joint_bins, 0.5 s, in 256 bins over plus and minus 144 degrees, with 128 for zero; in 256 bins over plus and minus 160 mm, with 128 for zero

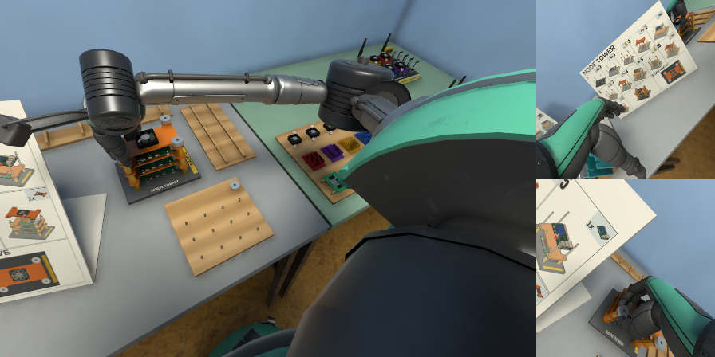R joints 71 47 -69 120 38 -88 72, 506 -124 117, 2 0 -100, 99 -12 2, 13, tips 12 33 123, 24 61 125, 6 61 124, -10 40 60, -21 40 54. L joints 59 116 -50 127 116 -48 -17, 383 371 214, 0 0 -100, -88 48 0, 96, tips 15 12 123, 21 -106 124, 4 -106 125, -13 -107 122, -28 -104 102. Torso joints 237. Base. Head -46 46. Camera 111 -58 482, 38 -50 -78, -71 -70 9

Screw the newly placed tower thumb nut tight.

129 120 127 123 125 113 145 0 130 130 128 128 128 128 128 127 128 128 129 126 128 129 126 128 128 128 128 128 128 128 255 128 128 128 128 128 128 128 128 128 128 128 128 128 128 128 128 128 128 128 128 128
